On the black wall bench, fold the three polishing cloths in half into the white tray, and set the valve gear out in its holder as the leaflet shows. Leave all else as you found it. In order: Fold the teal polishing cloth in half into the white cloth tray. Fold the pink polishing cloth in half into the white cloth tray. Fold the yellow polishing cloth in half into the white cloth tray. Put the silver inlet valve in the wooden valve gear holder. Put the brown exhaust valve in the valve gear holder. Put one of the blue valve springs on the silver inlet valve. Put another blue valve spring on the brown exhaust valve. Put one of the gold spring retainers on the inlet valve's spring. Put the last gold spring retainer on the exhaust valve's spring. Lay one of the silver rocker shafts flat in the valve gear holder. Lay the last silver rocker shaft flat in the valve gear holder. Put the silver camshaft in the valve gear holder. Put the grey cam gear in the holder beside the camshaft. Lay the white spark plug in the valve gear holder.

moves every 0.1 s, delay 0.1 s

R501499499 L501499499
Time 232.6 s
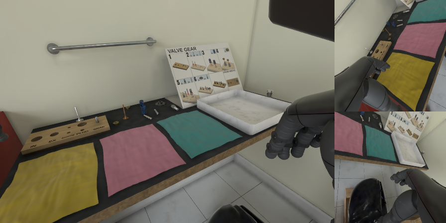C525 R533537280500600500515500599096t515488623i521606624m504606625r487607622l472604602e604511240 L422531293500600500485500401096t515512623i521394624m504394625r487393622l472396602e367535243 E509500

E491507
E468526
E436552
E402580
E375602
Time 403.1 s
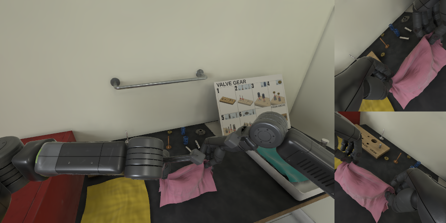C529 R531598340479597488449500586000t520552619i521565625m505539621r488549622l472552609e605580273 L495600330509600499499499400000t515442616i524438626m503439624r487445622l472442609e412560308 E509520

R502483498503500496500 L500482499500504500500t505478484
R502483497503500496500 L500482499500503500500
R502483497502499496500 L500483498500503500500
R502486498502499496500 L500486498
R502489498501500497500 L499489499500502500500
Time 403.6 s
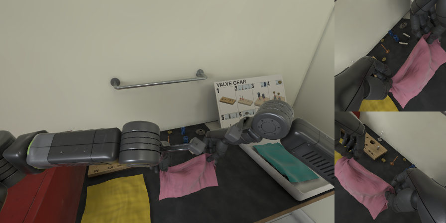C529 R532591339486599492448500585000t520553619i521565626m505539621r488549622l472552609e605575275 L496592329509600499493499400000t515442616i524438626m503439624r487445622l472442609e411556308 E509520

R501494499 L499494499
L499497499
hold
hold
hold
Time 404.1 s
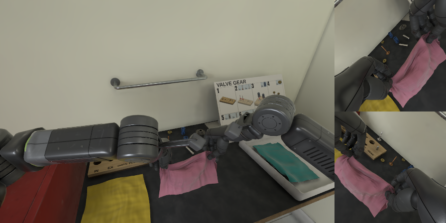C529 R532589339488599492448500586000t521553619i521566626m505538621r488549622l472552609e605573276 L496590329509600498492499400000t515442616i524438626m503439624r487445622l472442609e411555308 E509520

hold
hold
hold
hold
hold
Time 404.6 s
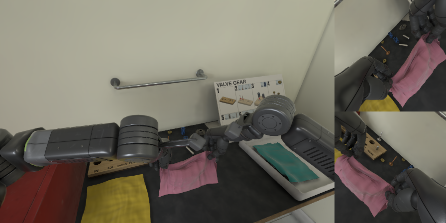C529 R532589339488599492448500586000t521553619i521566626m505538621r488549622l472552609e605573276 L496590329509600498492499400000t515442616i524438626m503439624r487445622l472442609e411555308 E509520

hold
R503496499501501500500 L503496501500501499500
R507492499501503500500 L508492503500503499500
R513488499501506500500 L514487506501506499500
R517487499500507500500 L519485508501508499500e512491504
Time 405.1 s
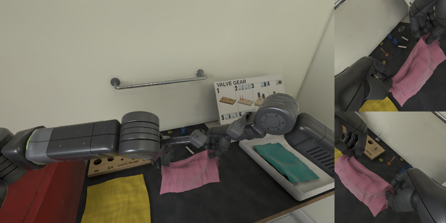C529 R534587339488599494450500587000t520553619i521566626m505538621r488549622l472552609e606573275 L498588330510599498489499401000t515442616i524438626m503439624r487445622l472442609e412554308 E509520

R520489499501509500500 L523487511501509499500
R521493499501510500500e512494489 L524491511502509499500
R523495499502511500500 L525495512502510499500
R523497498502510500500 L526497512503511500500
R523498498502510499500 L526499512503511500500
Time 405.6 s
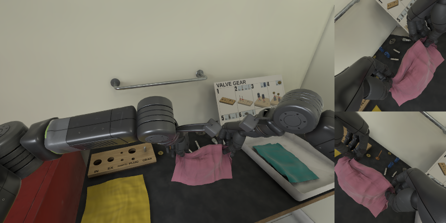C528 R545584339487599498465498594000t520553619i521565626m505538621r488549622l472552609e611570271 L509584336511599499473502404000t515442616i524438626m503439624r487445622l472442609e418552310 E509520

R523498499502510499500 L526498512503511499500
R524497499502511499500 L526497512502511499500
R523498498502511499500 L525497512502510499500
R523498498502511499500 L525497512503510499500
R523498499502511500500 L525498512503511499500
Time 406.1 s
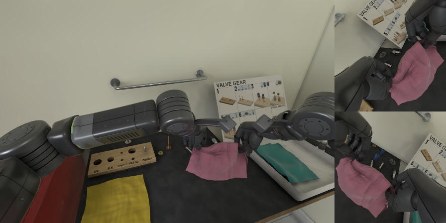C529 R556583339489599503483495598000t520553619i521565626m505538621r488549622l472552609e617570264 L523583343511599500456505410000t515442616i524438626m503439624r487445622l472442609e428553313 E509520

R523497499502511500500 L525498511503511499500
R523497499502511499500 L525498512502511499500
R523497499503511499500 L525498512502511499500
R522498499502510499500 L525498512502511499500
R523498498502510499500 L525498512503510499500e522499501
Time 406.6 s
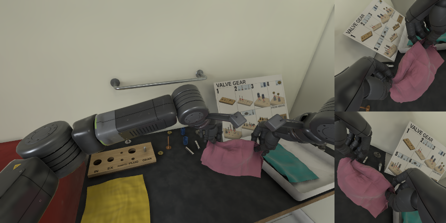C529 R568582339490599509501491600000t520553619i521565626m505538621r488549622l472552609e621570258 L536583349512599502440508421000t515442616i524439626m503439624r487445622l472442609e438554314 E509520

R522497498502511499500 L525497512503510499500
R523497499502511499500e508496488 L525497512503511499500
R521497499502510500500 L524497511502511499500
R518498499502509500500 L519498509502509499500
R512498499502507499500 L514498506502506499500
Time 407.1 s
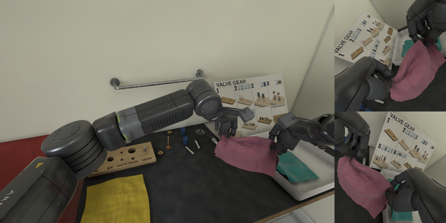C529 R580582339493599514519488597000t520553619i521565626m505538621r488549622l472552609e624568252 L549582355513599503427512433000t515442616i524439626m503439624r487445622l472442609e449554314 E509520

R507498499 L507499503501503499500
hold
R499499499500500500500
hold
hold
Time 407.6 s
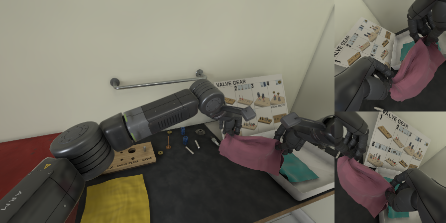C529 R583582339494599515523486596000t520553619i521565626m505538621r488549622l472552609e625568250 L552582357514599503424513436000t515442616i524439626m503439624r487445622l472442609e454555313 E509520

hold
hold
R498498500 L498498499
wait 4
R498499499 L498499500
B500500499
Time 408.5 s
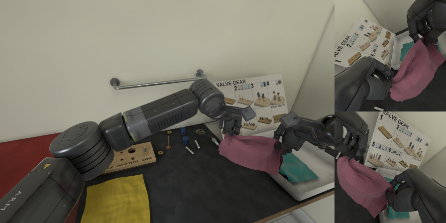C529 R583581339494599515523486596000t520553619i521565626m505538621r488549622l472552609e625568251 L551582357514599503424513436000t515442616i524439626m503439624r487445622l472442609e453554313 E509520

R497499500 L496499500 B500500498
R496498501500499500500 L496498499500499500500 B501501497
R495498501 L495498499 B501501496
R494499502500499500500 L493499500500499500500 B501501494
R494499502500499500500 L492499501500499500500 B501501493
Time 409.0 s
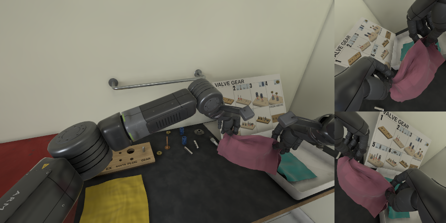C529 R581582339494599515522487597000t520553619i521565626m505538621r488549622l472552609e624568252 L550582357514599504425513435000t515442616i524439626m503439624r487445622l472442609e452554313 E509520

R493498502500498500500 L492498500500498500500 B501502492
R492498502500498500500 L491498500 B502502492
R490499503500498500500 L489499501500498500500 B502502491
R490499504500498500500 L488499501500498500500 B502502489
R490499504500497500500 L488499501500497500500 B502502488
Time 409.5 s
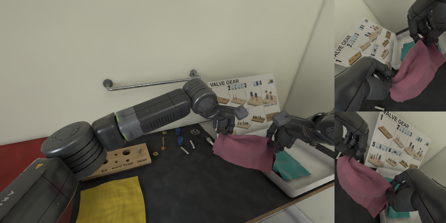C529 R578582341493599515519487597000t520553619i521565626m505538621r488549622l472552609e623569254 L546582358514599504427513433000t515442616i524439626m503439624r487445622l472442609e449555313 E509520

R489498504501497500500 L487499500500497500500 B502502487
R487498504501497500500 L486499501500497500500 B502502486
R486499505500497500500 L485499501500497500500 B503503485
R486498505500497500500 L484498501500497500500 B503503484
R485499505500496500500 L483499501500497500500e487498500 B503503483
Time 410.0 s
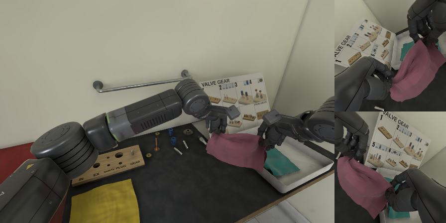C529 R572582344492599515514487598000t520553619i521565626m505538621r488549622l472552609e621569259 L540582359514599505430513429000t515442616i524439626m503439624r487445622l472442609e443555314 E509520

R484498505500496500500 L482499500500496500500e485498499 B503503482
R484498505500496500500 L482498500500496500500e484498499 B503503482
R483498505500496500500 L480499500500496500500 B503504481
R482500505500496500500 L480500500500496500500 B504504480
R481498505500496500500 L479498500500496500500 B504504479
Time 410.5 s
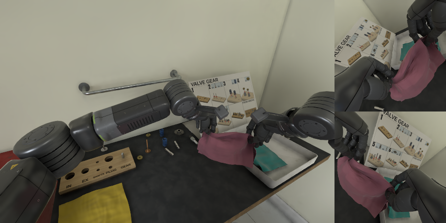C529 R565581347491599514508487599000t520553619i521565626m505538621r488549622l472552609e617569264 L531582359513599506435513425000t515442616i524439626m503439624r487445622l472442609e435554313 E509520

R480499505501495500500 L479498500500495500500 B504504479
R480499505501495500500 L479499499500495500500 B504504478
R479499504500495500500 L477498498500495500500 B504504477
R478499505500495500500 L476499499500495500500 B504504477
R478499504500495500500 L477499498500495500500 B504504477
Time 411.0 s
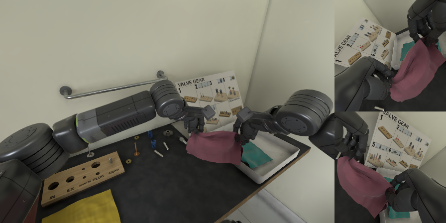C529 R556581350490599513499487599000t520553619i521565626m505538621r488549622l472552609e613570269 L521582359513599507442513420000t515442616i524439626m503439624r487445622l472442609e427555312 E509520

R478498504500495500500e489497511 L477499498500495500500 B504504476
R478498504500495500500e489496511 L476499497500495500500 B504505476
R478498503501495500500 L476498496500495500500 B504505475
R476500503500494500500 L475499496500495500500 B505505475
R477499503500494500500 L476499496500495500500e481498493 B505504475
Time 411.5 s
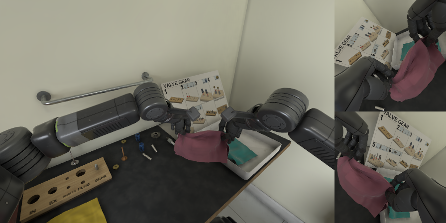C529 R545582352489599513491486599000t520553619i521565626m505538621r488549622l472552609e607569275 L510582359512599508449513415000t515442616i524439626m503439624r487445622l472442609e418555309 E509520

R477498503500494500500 L476499496500495500500 B505504474
R477498502501495500500 L476499495500495500500 B504505474
R477499500501495500500 L476499493500494500500 B504505474
R476499500500495500500 L475499493500494500500 B504505475
R477499500500495500500 L476499493500494500500 B505504475
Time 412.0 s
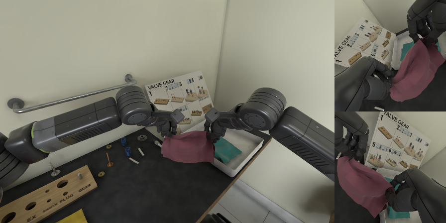C529 R534582354488599512481486597000t520553619i521565626m505538621r488549622l472552609e601570280 L498582357512599510458514410000t515442616i524439626m503439624r487445622l472442609e408556306 E509520

R477499500500494500500 L477499494500495500500 B505505474
R477499500500494500500 L477499493499495500500 B505505474
R477498499500495500500 L477499492500495501500 B504505475
R477498498500495500500 L477499491500495500500 B504504476
R478499498500495500500 L478499491500495500500 B504504475
